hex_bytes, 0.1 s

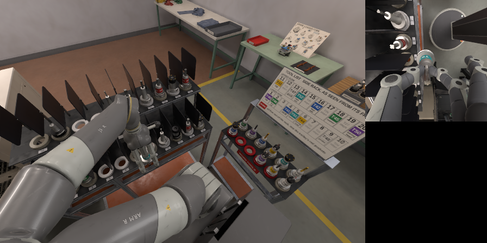R -183 625 323, 1 100 1, 44 0 -90, 5, tips 0 -14 175, 30 95 176, 0 14 178, -30 100 175. Base. Head -40 52. Camera 1841, 0 79 62, 100 0 0

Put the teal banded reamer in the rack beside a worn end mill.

75473D7FE80A8017ACFFF800800800800800800800800800800800800800800800800800
